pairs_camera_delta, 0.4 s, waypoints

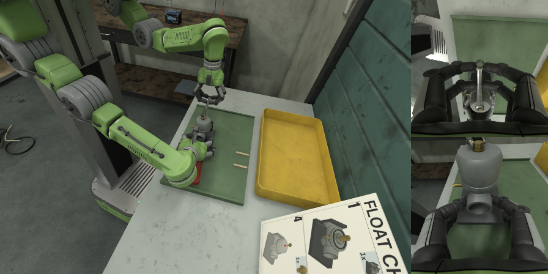R -23 14 748, 18 -28 94, 97 22 -12, 29, tips 18 -22 146, 18 22 146, -18 50 146, -18 -49 146. L 13 -142 787, -6 69 72, 97 22 -12, 9, tips 18 13 129, 18 -13 129, -18 -11 128, -18 12 129. Base. Camera 591, 7 -69 -72

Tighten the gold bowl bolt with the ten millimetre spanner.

R: position x=-2 y=+5 z=+5 rotation rx=+0.6 ry=+0.2 rz=+0.0 grip=-15 thumb thumb_x=+0 thumb_y=+31 thumb_z=-16 index index_x=+0 index_y=-43 index_z=-25 middle middle_x=+0 middle_y=-55 middle_z=-15 ring ring_x=+0 ring_y=+54 ring_z=-15 | L: position x=+0 y=-5 z=+5 rotation rx=+0.0 ry=+0.1 rz=+0.2 grip=-9 thumb thumb_x=+1 thumb_y=-9 thumb_z=-5 index index_x=+0 index_y=+16 index_z=-11 middle middle_x=+1 middle_y=+15 middle_z=-11 ring ring_x=+1 ring_y=-14 ring_z=-9 | base forward=+0 left=+0 turn_left=+0.0
